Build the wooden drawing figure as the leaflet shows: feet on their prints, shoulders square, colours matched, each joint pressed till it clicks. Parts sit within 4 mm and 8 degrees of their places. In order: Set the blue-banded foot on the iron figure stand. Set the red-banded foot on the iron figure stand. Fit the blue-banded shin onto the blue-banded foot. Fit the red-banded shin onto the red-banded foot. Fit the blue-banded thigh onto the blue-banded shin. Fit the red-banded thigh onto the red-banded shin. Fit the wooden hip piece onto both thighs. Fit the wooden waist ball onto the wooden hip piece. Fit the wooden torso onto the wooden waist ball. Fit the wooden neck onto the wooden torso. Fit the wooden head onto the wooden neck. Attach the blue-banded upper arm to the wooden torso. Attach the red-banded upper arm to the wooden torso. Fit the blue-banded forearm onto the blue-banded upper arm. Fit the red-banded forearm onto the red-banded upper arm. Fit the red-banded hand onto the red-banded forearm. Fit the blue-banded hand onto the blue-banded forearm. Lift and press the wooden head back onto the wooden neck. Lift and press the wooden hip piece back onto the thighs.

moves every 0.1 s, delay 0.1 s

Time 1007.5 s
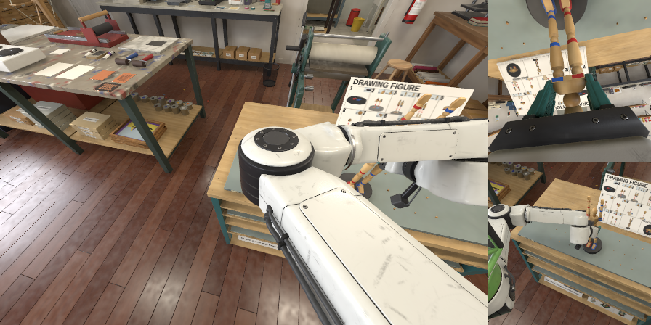C552 R608601334518564575403500523053e515552288

R500499500
hold
hold
R500500500500500500523
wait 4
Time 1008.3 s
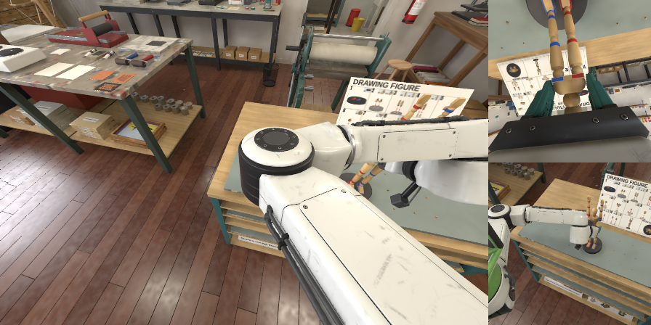C552 R608601334518564574403500523066e515552289

hold
R500499498
R499495494e499494501
R498489488
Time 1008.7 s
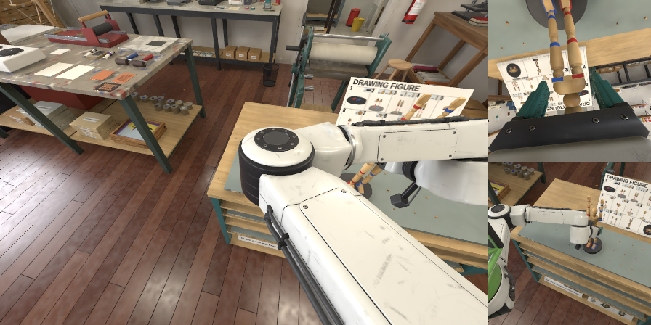C552 R608601333518564574403500523076e515551289

R500479479
R504472472
R510466468e513483509
R516463467e523480513
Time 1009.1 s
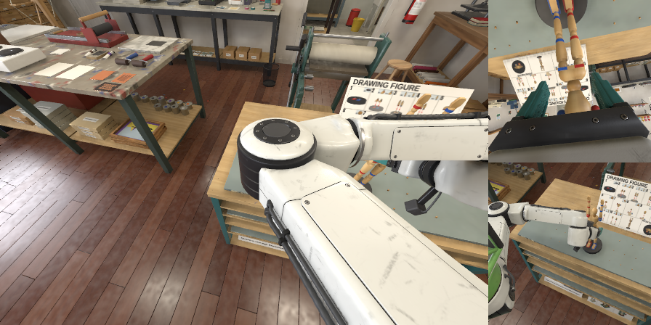C552 R609591324518564574403500523076e516546290

R521463468e533481514
R523463470e537481514
R525463471e541479513
R526464472
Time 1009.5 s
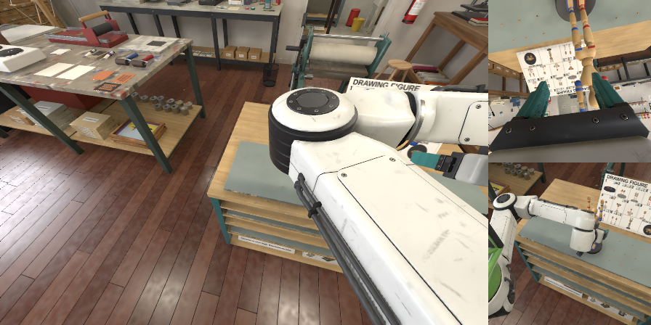C552 R617575311518564574403500523076e531538296

R525466474
R524469477e538426501
R519476482e530417495
R514481486e522438492
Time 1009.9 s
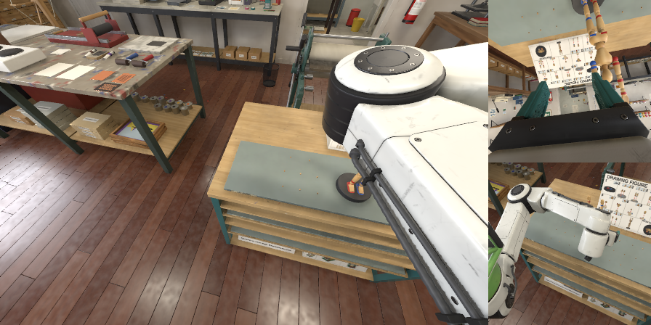C552 R627562300518564575403500524076e547516297

R507490493e511475495
hold
R500500500
hold
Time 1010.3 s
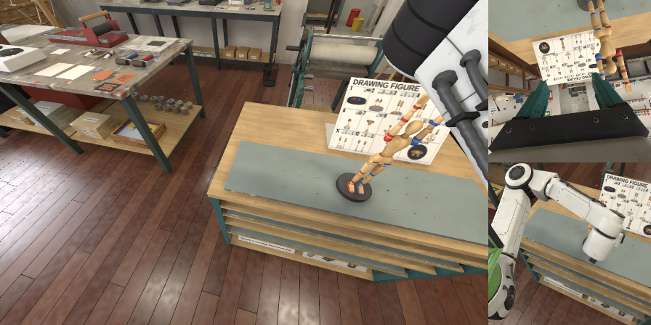C552 R630558298518564575403500523076e550509296

hold
hold
hold
hold
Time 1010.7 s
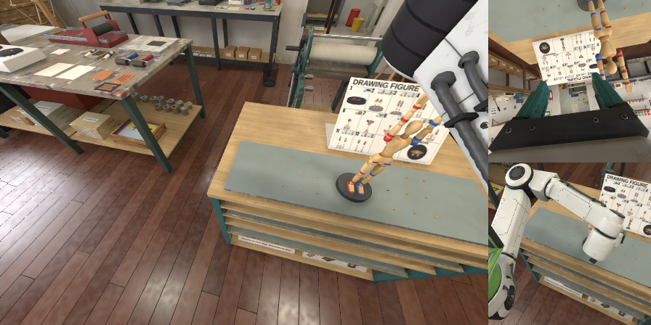C552 R630559298518564574403500523076e550510296

hold
hold
hold
hold
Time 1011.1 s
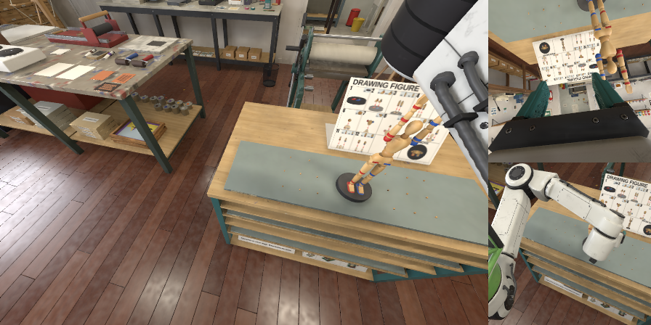C552 R630559298518564574403500523076e549510296

done
